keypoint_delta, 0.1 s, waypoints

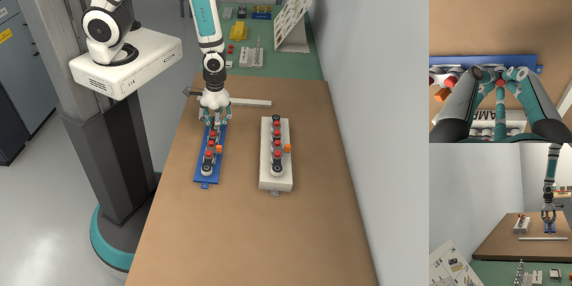R -2 708 854, 0 100 -1, 89 0 46, 22, tips 0 -19 146, 18 -6 146, 11 15 146, -11 15 146, -18 -6 146. Base. Camera 1620, 0 69 72, 100 0 0

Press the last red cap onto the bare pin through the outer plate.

R500470500494500497506500503t500496500i505499500m503504500r498503500l495499500 B500500500
